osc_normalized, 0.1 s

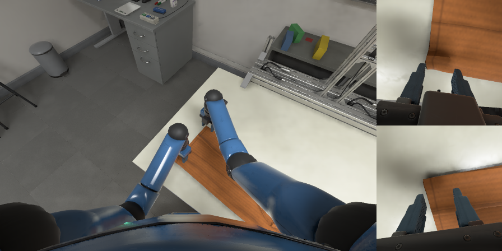R 599 -109 67, 0 0 -100, -65 -76 0, 47. L 428 37 67, 0 0 -100, -65 -76 0, 47. Base. Head 0 58. Camera 100 0 859, 54 0 -84, 0 -100 0

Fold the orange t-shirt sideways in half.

[0.000, 0.000, 0.000, 0.000, 0.000, 0.000, 0.00, 0.000, 0.000, 0.000, 0.000, 0.000, 0.000, 0.00, 0.000, 0.000, 0.000, 0.000, 0.000]
